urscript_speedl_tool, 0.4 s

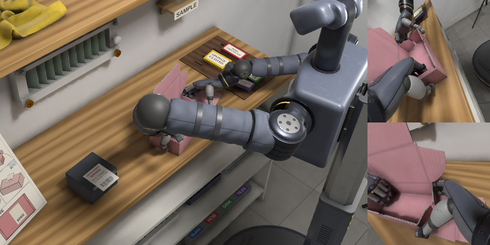R 98 1370 1463, -39 62 -69, -87 0 49, 96, tips 14 -17 119, 21 115 120, 5 113 122, -12 106 121, -27 104 103. L 8 1388 1279, 0 100 0, -48 0 -88, 11, tips 16 -36 122, 21 -62 125, 4 -63 124, -12 -62 121, -27 -61 110. Base. Camera 2268, 3 70 71, 100 -5 0

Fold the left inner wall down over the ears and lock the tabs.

speedl(in_tool([0.000, 0.000, 0.000, 0.00, 0.00, 0.00]), a=5) # right
rq_move(0) # right
set_thumb([-0.003, 0.001, 0.001]) # right
set_index([0.000, -0.004, 0.001]) # right
set_middle([0.000, 0.000, 0.000]) # right
set_ring([0.000, 0.000, 0.000]) # right
set_little([0.000, 0.000, 0.000]) # right
speedl(in_tool([0.000, -0.001, -0.024, 0.00, 0.00, 0.00]), a=5) # left
rq_move(254) # left
set_thumb([0.000, -0.013, -0.006]) # left
set_index([0.001, 0.009, -0.003]) # left
set_middle([0.002, 0.010, -0.003]) # left
set_ring([0.000, 0.003, -0.001]) # left
set_little([0.000, 0.004, 0.000]) # left
set_base([0.000, 0.000, 0.000])
